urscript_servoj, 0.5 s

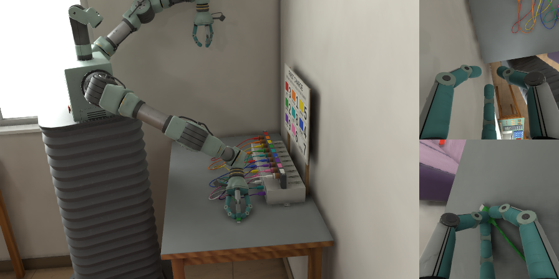R joints 60 40 -101 66 94 -120 14, 429 -502 10, -31 -70 -64, 26 59 -76, 8, tips 0 -9 141, 14 0 143, -13 0 143. L joints 129 10 -132 43 -84 122 -110, 600 178 528, 0 0 -100, 0 -100 0, 30, tips 0 23 147, 20 -11 147, -20 -11 147. Torso joints 443. Camera -118 -1737 902, 32 86 -39, 93 -37 -7
servoj([1.0502, 0.6991, -1.7686, 1.1576, 1.6425, -2.0901, 0.2452]) # right
rq_move(241) # right
set_thumb([0.000, -0.009, 0.141]) # right
set_index([0.014, 0.000, 0.143]) # right
set_middle([-0.013, 0.000, 0.143]) # right
servoj([2.2524, 0.1830, -2.2985, 0.7573, -1.4660, 2.1366, -1.9227]) # left
rq_move(202) # left
set_thumb([0.000, 0.023, 0.147]) # left
set_index([0.020, -0.011, 0.147]) # left
set_middle([-0.020, -0.011, 0.147]) # left
set_torso([0.443])

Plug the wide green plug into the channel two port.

servoj([1.1075, 0.7514, -1.7827, 1.2667, 1.7208, -2.1807, 0.3193]) # right
rq_move(255) # right
set_index([0.002, 0.002, 0.138]) # right
set_middle([-0.001, 0.001, 0.139]) # right
servoj([2.2541, 0.1847, -2.2978, 0.7611, -1.4658, 2.1354, -1.9204]) # left
rq_move(200) # left
set_index([0.020, -0.012, 0.147]) # left
set_middle([-0.020, -0.012, 0.147]) # left
